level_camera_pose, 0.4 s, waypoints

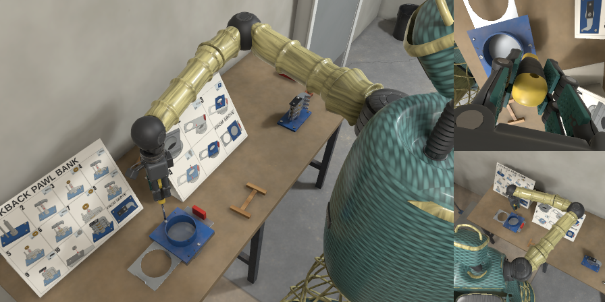R -195 929 704, 0 100 0, -41 0 91, 31. Base. Camera 2028, 0 74 68, 100 0 0
R451732426500600500459500591031 B500500500

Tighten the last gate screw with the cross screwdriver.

R451735426500600500469500595010
